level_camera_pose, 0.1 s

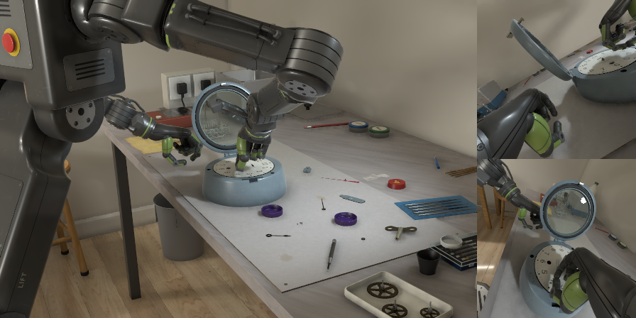R -20 482 1307, -27 96 6, 5 -5 100, 0, tips 17 39 107, 19 51 108, 6 44 68, -10 41 61, -22 40 55. L -151 529 1493, 36 93 -8, -88 31 -37, 3, tips 17 -34 107, 18 -60 107, 6 -43 74, -10 -40 66, -21 -39 59. Base. Camera 554, -1 33 94, 100 4 0
R495621577473596506505495600000t500500500i500500500m500500500r500500500l500500500 L462632623536593492412531463003t500500500i500500500m500500500r500500500l500500500 B500500500

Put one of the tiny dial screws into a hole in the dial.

R495621577471595510521496598000t501503499i501497499l500500501 Lm500500499
